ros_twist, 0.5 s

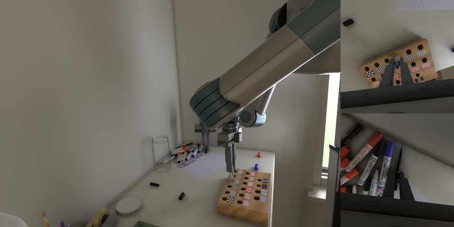R 417 -534 13, 0 0 -100, -99 10 0, 12. L 339 -80 108, -1 1 -100, -58 -81 0, 15. Base. Camera 476 742 530, 12 -97 -21, -99 -11 -8

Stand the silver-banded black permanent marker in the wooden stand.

right_twist: {linear: {x: 0.000, y: 0.000, z: 0.002}, angular: {x: 0.00, y: -0.01, z: 0.00}}
right_gripper: {position: 0.007}
left_twist: {linear: {x: 0.001, y: 0.001, z: 0.002}, angular: {x: 0.00, y: 0.00, z: 0.00}}
left_gripper: {position: 0.033}
cmd_vel: {linear: {x: 0.000, y: 0.000}, angular: {z: 0.000}}
